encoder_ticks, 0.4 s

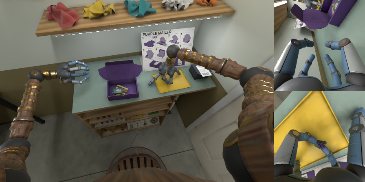R joints 54 70 -102 94 69 -80 28, 681 -309 863, 0 0 -100, 96 26 0, 28, tips 0 -24 161, 135 0 167, 0 23 162, -138 0 164. L joints 68 41 -69 82 106 -75 -16, 733 274 988, 30 -90 -32, -88 -13 -46, 58, tips 0 39 179, 39 0 179, 0 -38 179, -39 0 179. Torso joints 414. Base. Head -7 57. Camera 106 -8 1645, 53 -7 -84, -13 -99 0
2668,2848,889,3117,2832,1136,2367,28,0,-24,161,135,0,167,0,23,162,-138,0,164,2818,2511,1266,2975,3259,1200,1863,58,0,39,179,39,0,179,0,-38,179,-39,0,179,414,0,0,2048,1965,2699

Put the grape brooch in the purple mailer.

2670,2850,895,3121,2839,1131,2366,13,0,-22,160,133,0,168,0,21,160,-130,0,170,2818,2511,1266,2976,3260,1200,1863,58,0,39,179,39,0,179,0,-39,179,-38,0,179,414,0,0,2048,1965,2699
